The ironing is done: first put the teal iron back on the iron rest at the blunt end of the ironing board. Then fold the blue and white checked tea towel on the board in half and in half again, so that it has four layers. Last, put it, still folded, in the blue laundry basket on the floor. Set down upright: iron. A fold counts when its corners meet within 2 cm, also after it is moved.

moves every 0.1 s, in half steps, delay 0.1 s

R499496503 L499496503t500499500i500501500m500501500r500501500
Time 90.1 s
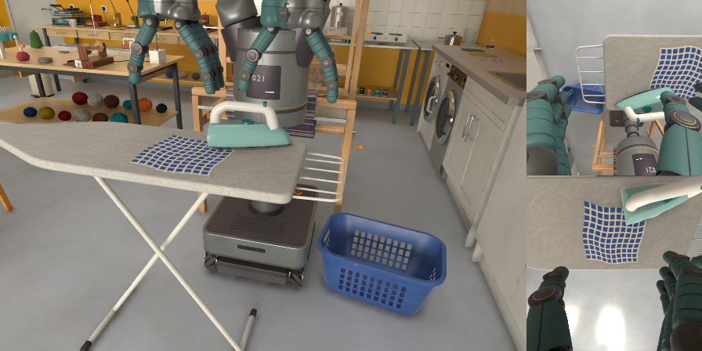C528 R442554496500600500597500476202t500381732i537616735m500616735r463616735e416415592 L517554483500600500403500524202t500620732i537383734m500383734r463383734e561405566

R493498513t500506500i500494500m500494500r500494500 L497498508500504500500t500494500i500506500m500506500r500506500
R480498526t500511500i500489500m500489500r500489500 L493502517500512500500t500488500i500512500m500512500r500512500
R463496546t500511500i500489500m500489500r500489500 L486504530500522500500t500489500i500512500m500512500r500512500
R447494563t500509499i500489499m500489499r500489499 L479506542500530500500t500491500i500511500m500511500r500511500
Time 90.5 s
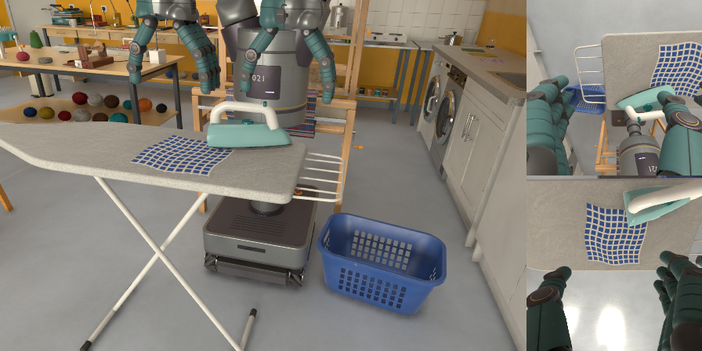C528 R438554500499600500597501476186t500391733i537606735m500606735r463606735e414413595 L516556485500600500405500532185t500609732i537395735m500395735r463395735e562404566

R437494575t500507499i500489499m500489499r500489499 L476508549500536500500t500493500i500511500m500511500r500511500
R431496580t500506500i500489500m500489500r500489500 L475510551500538500500t500494500i500511500m500511500r500511500
R431496580t500506500i500488500m500488500r500488500 L474512550500538500500t500494500i500511500m500511500r500511500
R432498582t500507500i500487500m500487500r500487500 L474512550500538500500t500493500i500511500m500511500r500511500
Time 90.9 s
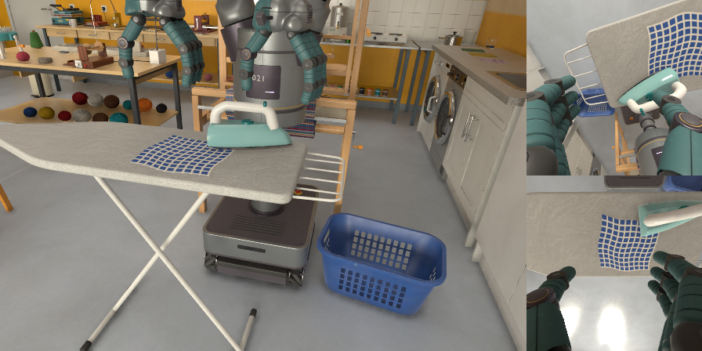C528 R427554513500600499597500477167t500398732i537593734m500593734r463593734e409408604 L512558493500600500415500552166t500602733i537407735m500407735r463407735e562403568

R435496579t500508500i500488500m500488500r500488500 L474512550500538500500t500492500i500511500m500511500r500511500
R440496571t500509499i500488500m500488500r500488500 L474510550500538500500t500491499i500511500m500511500r500511500
R452496559t500510499i500487500m500487500r500487500 L476510550503538501500t500491499i500511500m500511500r500511500
R466498542t500510499i500488500m500488500r500488500 L476512550503538501500t500490499i500512500m500512500r500512500
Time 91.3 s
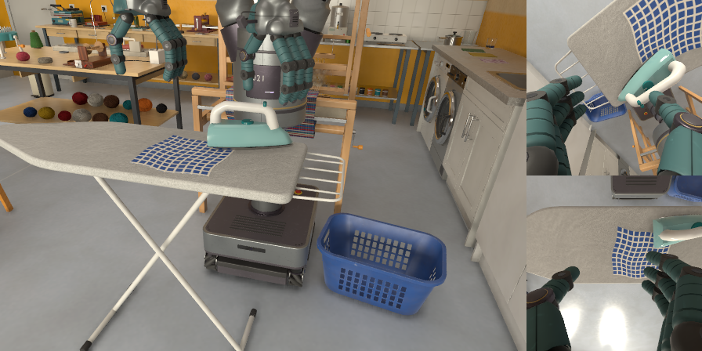C528 R413554529500600499597500477138t500409732i537575734m500575734r463575734e402401620 L506561504500600499435501576140t500591732i537422735m500422735r463422735e561401569

R482496525t500511500i500488500m500488500r500488500 L476512549503538501500t500490500i500512500m500512500r500512500
Rt500511500i500488500m500488500r500488500 L476512549501538502500t500489500i500512500m500512500r500512500
Rt500512500i500488500m500488500r500488500 L476510550501538502500t500489500i500512500m500512500r500512500e501506493
Rt500512500i500488500m500488500r500488500 L478512549500538500500t500489500i500512500m500512500r500512500e498508492
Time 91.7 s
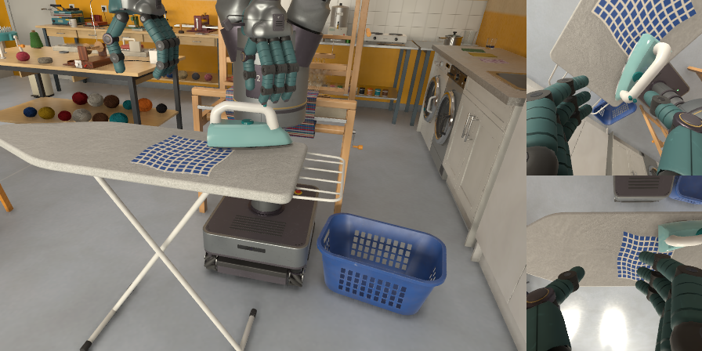C528 R410554532500600500597500476114t500420732i537562734m500562734r463562734e402400622 L501564512500600499455501589117t500581732i537435735m500435735r463435735e561401570

Rt500512500i500488500m500488500r500488500 L476512550502538499500t500489500i500512500m500512500r500512500
Rt500512500i500488500m500488500r500488500 L476512550502538499500t500489500i500512500m500512500r500512500
R501496502t500512500i500489500m500489500r500489500 L476510549503536501500t500488500i500512500m500512500r500512500
Rt500512500i500495500m500495500r500495500 L480510544501534502500t500488500i500511500m500511500r500511500
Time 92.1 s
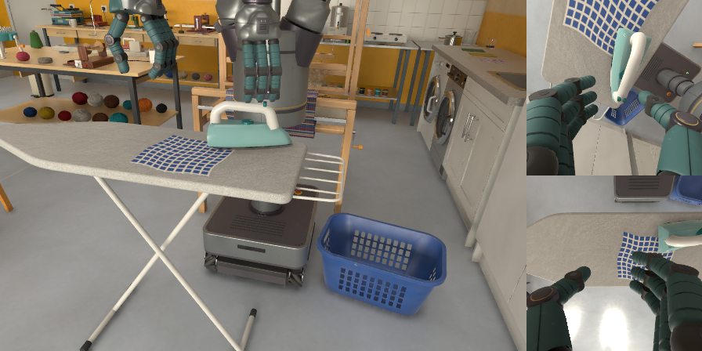C528 R410554532500600501597500476082t500436732i537546734m500546734r463546734e402400621 L495567523500600499484501599086t500566732i537452735m500452735r463452735e560401570

Rt500512500i500497500m500497500r500497500 L483508538501528502500t500488500i500506500m500506500r500506500
Rt500512500 L487504527501520502500t500488500i500504500m500504500r500504500
Rt500512500 L493500517502510499500t500488500
Rt500502500i500497500m500497500r500497500 L499498507502504499500t500488500
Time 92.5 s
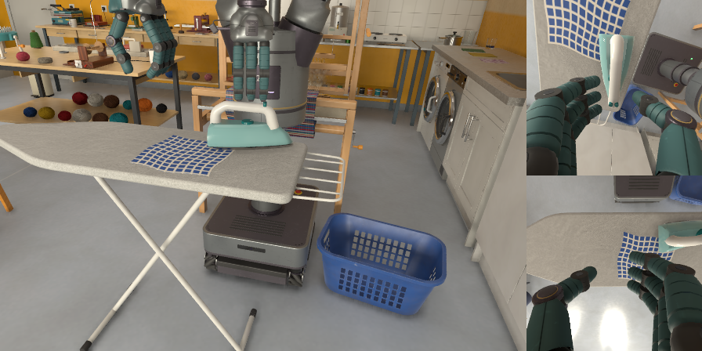C528 R410554532500600500597500476067t500448732i537544734m500544734r463544734e402400621 L492568529500600499499501600067t500554732i537459735m500459735r463459735e559401570

Rt500509498i500493499m500493499r500493499 Lt500497499i500502499m500502499r500502499
Rt500503500i500500501m500500501r500500501 Lt500491497i500506498m500506498r500506498
Rt500508499i500498500m500498500r500498500 Lt500499500i500501500m500501500r500501500
Rt500500501i500503500m500503500r500503500 Lt500493499i500502500m500502500r500502500
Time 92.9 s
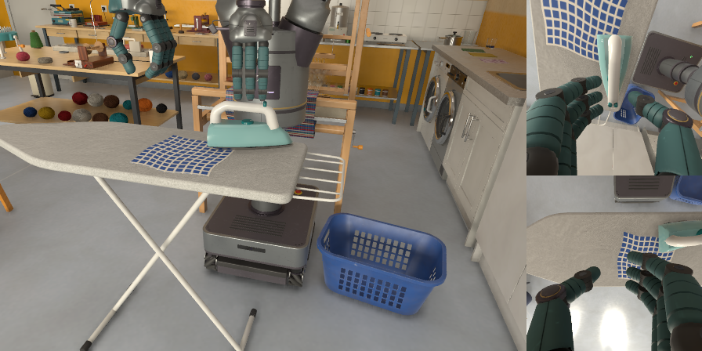C528 R410554532500600500597500476057t500455731i537540735m500540735r463540735e402400621 L492568529500600500500500600053t500544731i537463734m500463734r463463734e558401570

Lt500500501i500497501m500497501r500497501
R502496504 L504496503t500500501
R505494504 L505494504
hold
R504494503 Li500499500m500499500r500499500
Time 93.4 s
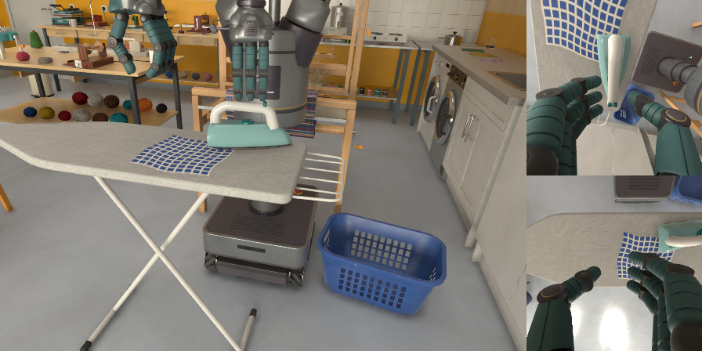C528 R411554532500600500597500476059t500455732i537542734m500542734r463542734e402400622 L492568529500600500500500600055t500544732i537460734m500460734r463460734e559401570

hold
hold
L498516501t500495500i500505500m500505500r500505500
L496536502
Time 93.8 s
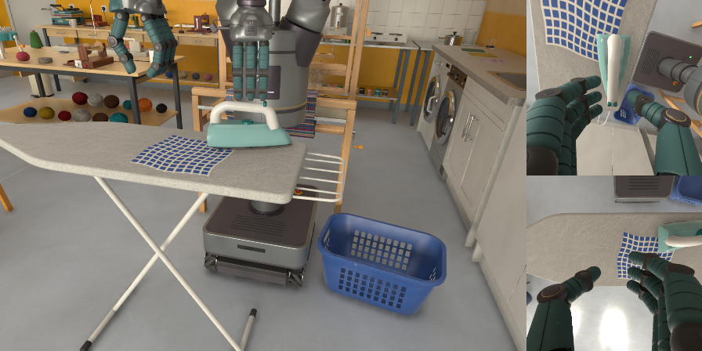C528 R411554532500600500597500476059t500455732i537542734m500542734r463542734e402400622 L492568529500600500500500600056t500544732i537460734m500460734r463460734e559401570

L497550504500502500500t500495500
L497550504t500495500i500505500m500505500r500505500
L500542504t500495500i500505500m500505500r500505500
L502534504t500495500
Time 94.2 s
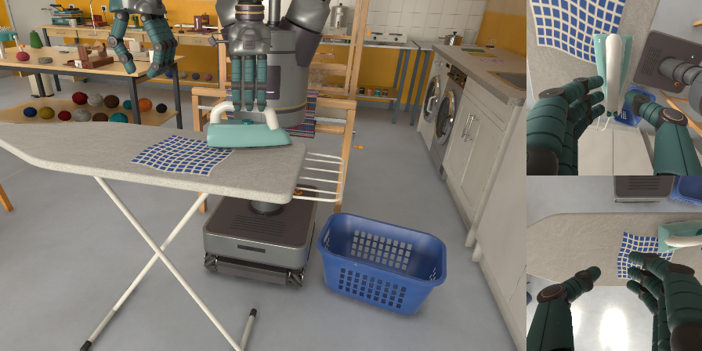C528 R411554532500600500597500476059t500455732i537542734m500542734r463542734e402400622 L491579529501600501501499600041t500537732i537467734m500467734r463467734e553406564

L504518503t500495500i500505500m500505500r500505500
Lt500495500i500504500m500504500r500499500
Lt500495500i500505500m500505500r500499500
Lt500495500i500505500m500505500
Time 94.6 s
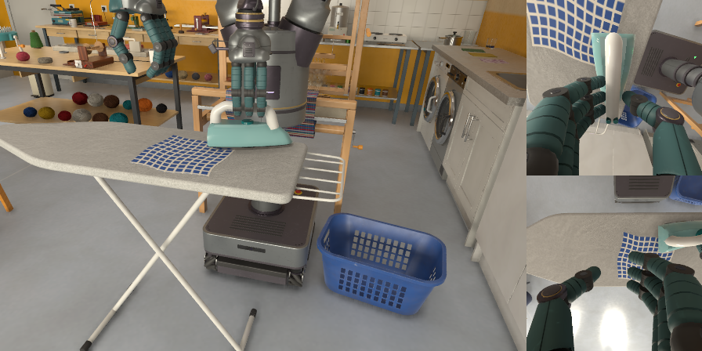C528 R411554532500600500597500476059t500455732i537542734m500542734r463542734e402400622 L491582529500600500501500600032t500531732i537472734m500471735r463468735e552407563

Lt500496500i500505500m500499500
Lt500496500i500499500m500499500
Lt500496500
Lt500496500
Lt500496500
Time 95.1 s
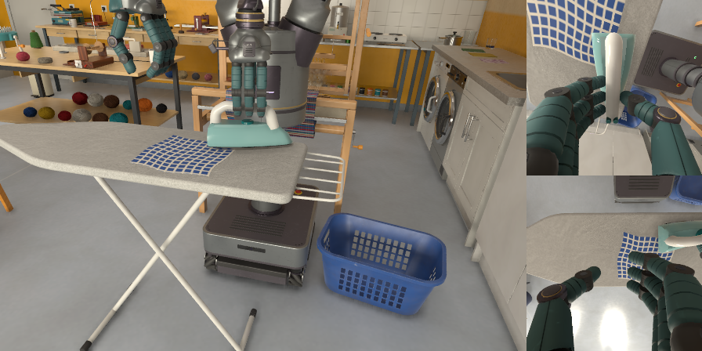C528 R411554532500600500597500476059t500455732i537542734m500542734r463542734e402400622 L491582530500600500501500600026t500525732i537472735m500471735r463468735e552407563

Lt500501500i500501500m500501500
Lt500492497i500506498m500506498r500505499
Lt500483493i500511496m500511496r500510497
Lt500476489i500514495m500514495r500513496
L503484501t500478490
L503464501t500478490m500514496r500512496e522492507
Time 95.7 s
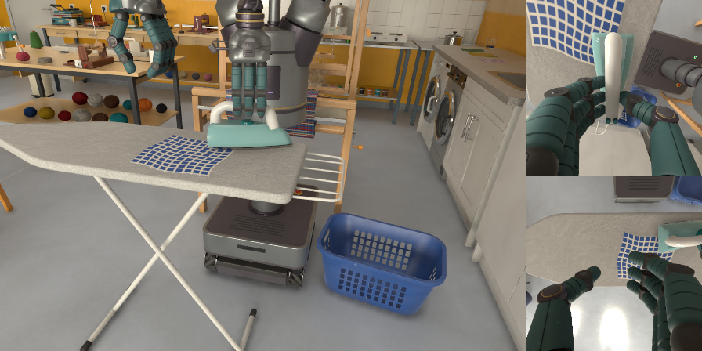C528 R411554532500600500597500476059t500455732i537542734m500542734r463542734e402400622 L491582530500600500501500600021t500522731i537474734m500472734r463470734e552407563

L507442496498496501500
L512428489499490503500
L527428479501482502500
L542452467500472500500
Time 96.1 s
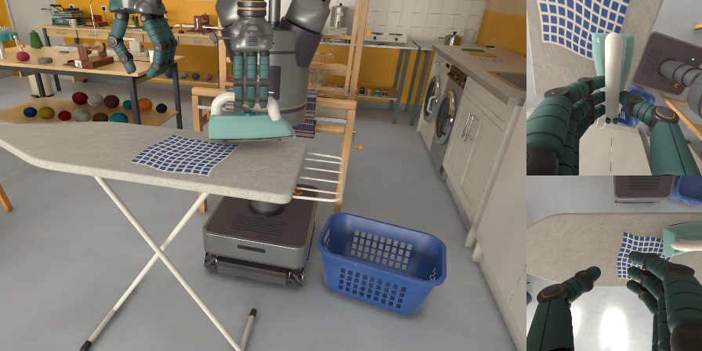C528 R411554532500600501597500476059t500455732i537542734m500542734r463542734e402400622 L494572528500600500494500600021t500522731i537474734m500472734r463470734e559402568

L553476459500464500500
L557492457500462500500
L558492456500462500500
L558490456498462501500
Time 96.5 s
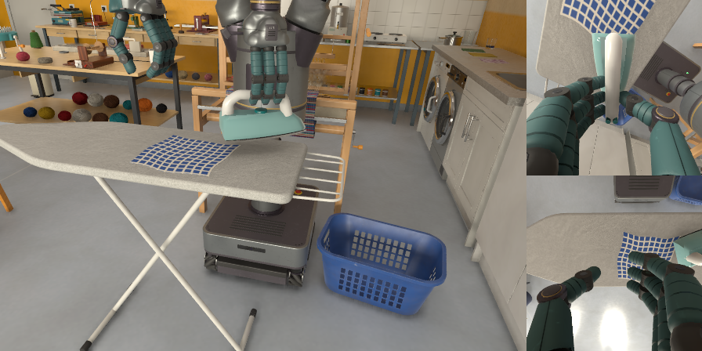C528 R411554532500600500597500476059t500455732i537542734m500542734r463542734e402400622 L503570520500600501473499596021t500522731i537474734m500472734r463470734e562401569

L558490459497462499500
L557490457497462499500
L556490455497462499500
L557492457497462499500e519512488
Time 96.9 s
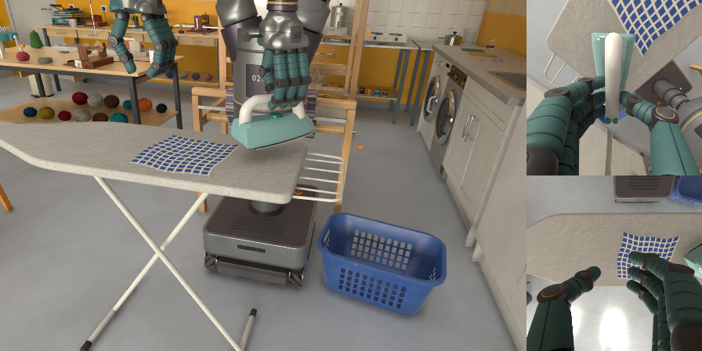C528 R411554532500600500597500476059t500455732i537542734m500542734r463542734e402400622 L516570510500600501445499583021t500522731i537474734m500472734r463470734e567402569

L555490458497462499500e518514486
L558490459497462499500e511514487
L557490457497462499500
L557490457497462499500
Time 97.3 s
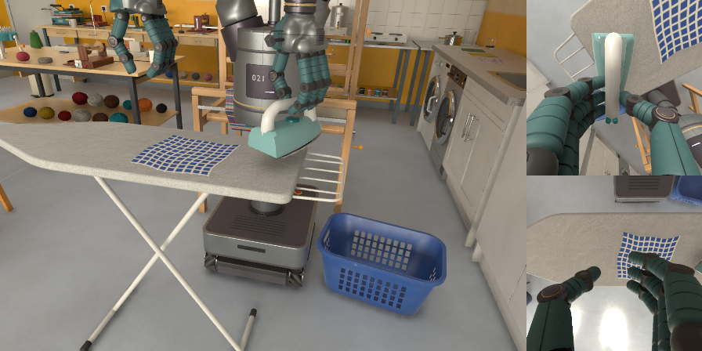C528 R411554532500600500597500476059t500455732i537542734m500542734r463542734e402400622 L527571501500600501424500565021t500522731i537474734m500472734r463470734e571404567

L555490458497462499500
L557490457497462499500
L555490458497464499500
L555490458497464499500
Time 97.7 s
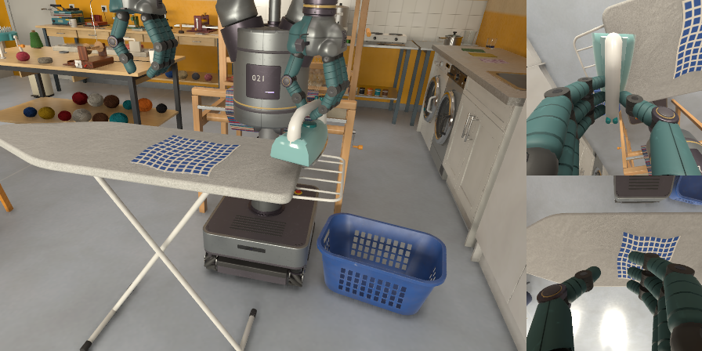C528 R411554532500600500597500476059t500455732i537542734m500542734r463542734e402400622 L538571492500600501410500543021t500522731i537474734m500472734r463470734e573406565

L549498464497466499500
L540510473497474499500
L528524481497482499500
L517530489497490499500
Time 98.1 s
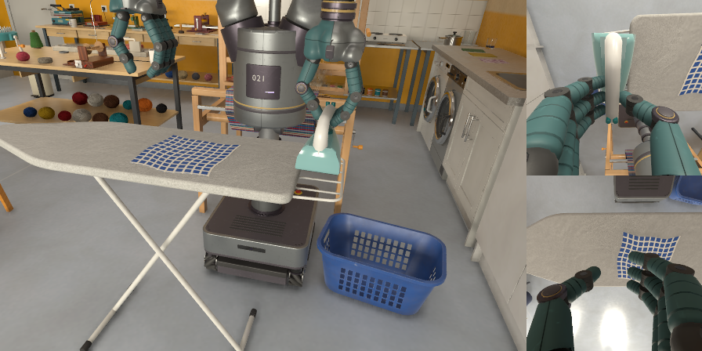C528 R411554532500600500597500476059t500455732i537542734m500542734r463542734e402400622 L546573486500600501403499526021t500522731i537474734m500472734r463470734e574409563

L507532496497494499500
L502530504
L499518503
hold
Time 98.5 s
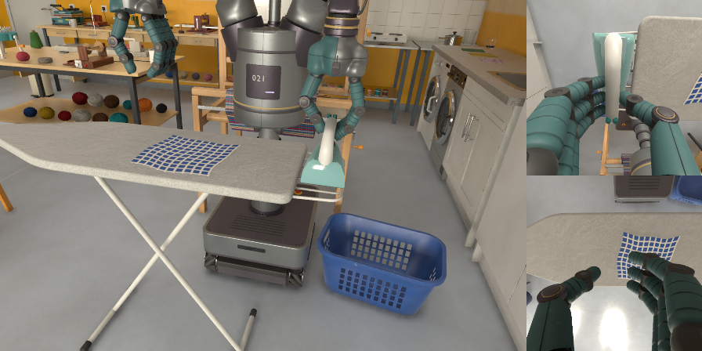C528 R411554532500600500597500476059t500455732i537542734m500542734r463542734e402400622 L547583484500600501402499522021t500522731i537474734m500472734r463470734e573415558

L499490503
hold
hold
hold
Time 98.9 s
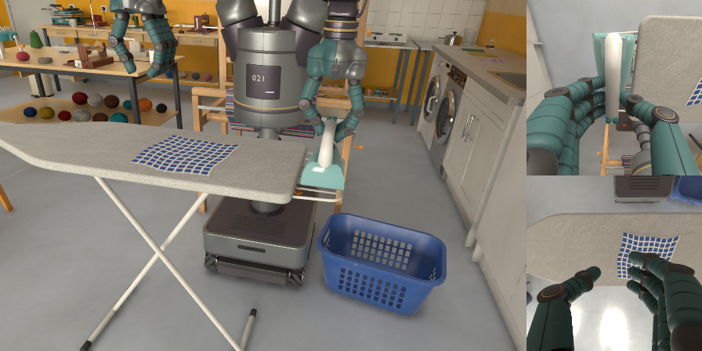C528 R411554532500600500597500476059t500455732i537542734m500542734r463542734e402400622 L547583484500600500402500522021t500522731i537474734m500472734r463470734e573414558

hold
L497488504
hold
hold
hold
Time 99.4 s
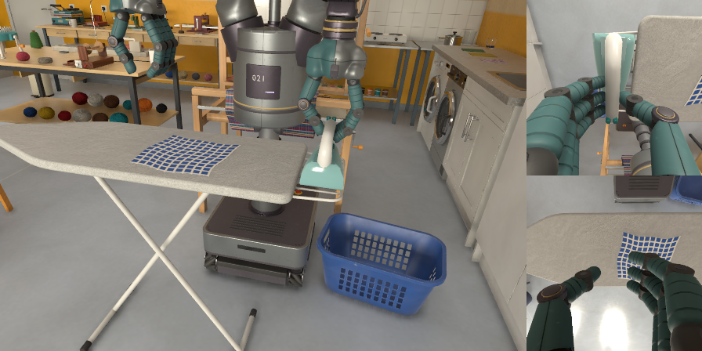C528 R411554532500600501597500476059t500455732i537542734m500542734r463542734e402400622 L547583484500600500402500522021t500522731i537474734m500472734r463470734e572414558

hold
L501498502
L499506503
L499512503
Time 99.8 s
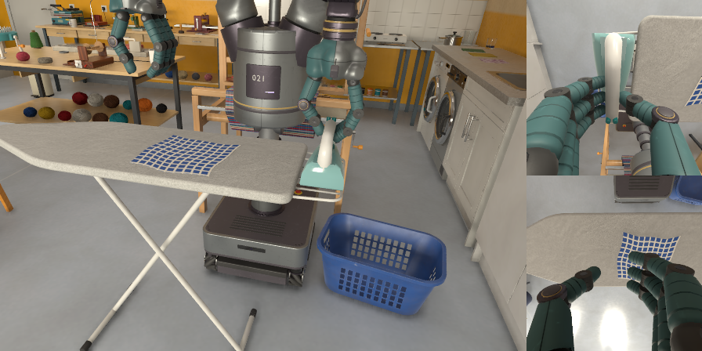C528 R411554532500600500597500476059t500455732i537542734m500542734r463542734e402400622 L547584484500600500402500522021t500522731i537474734m500472734r463470734e572415557

L499508503
L501502502
L502498504
L501494502
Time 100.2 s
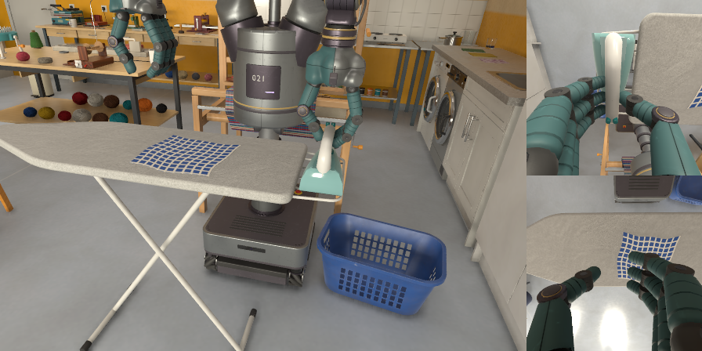C528 R411554532500600501597500476059t500455732i537542734m500542734r463542734e402400622 L547587484500600500402500522021t500522731i537474734m500473734r463470734e572417556

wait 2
L502494504
hold
L501490502
hold
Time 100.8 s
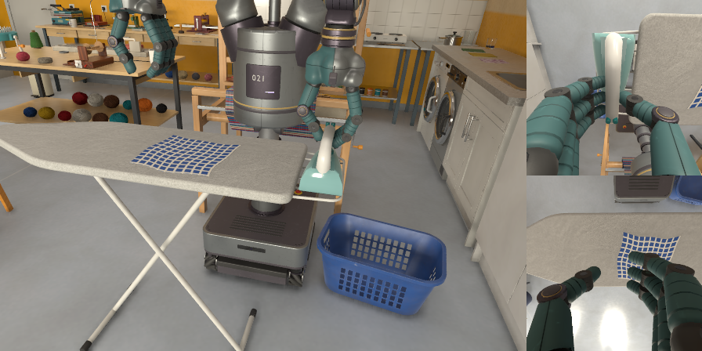C528 R411554532500600501597500476059t500455732i537542734m500542734r463542734e402400622 L547587484500600500402500522021t500522731i537474734m500473734r463470734e571417556

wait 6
L499496503t500485494i500509497m500510497r500508498
Lt500496498i500503499m500503499r500502499
L502496504t500501500i500499500m500499500r500499500
L502496504t500501500i500498500m500499500r500499500
